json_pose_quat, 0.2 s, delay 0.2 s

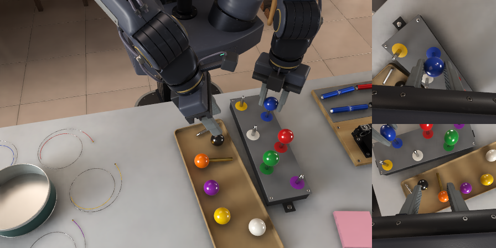R 524 -148 152, 18 41 -89, 92 -38 1, 45. L 485 27 89, 6 -4 -100, 77 64 2, 34. Camera 870 -350 664, -56 22 -80, 37 93 0
{"right": {"position": [0.524, -0.148, 0.152], "rotation": [0.125, -0.808, -0.542, -0.194], "gripper": 0.045}, "left": {"position": [0.485, 0.027, 0.089], "rotation": [0.035, 0.424, 0.905, -0.003], "gripper": 0.034}}

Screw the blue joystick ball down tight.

{"left": {"position": [0.485, 0.027, 0.088], "rotation": [0.036, 0.638, 0.769, 0.006], "gripper": 0.024}}
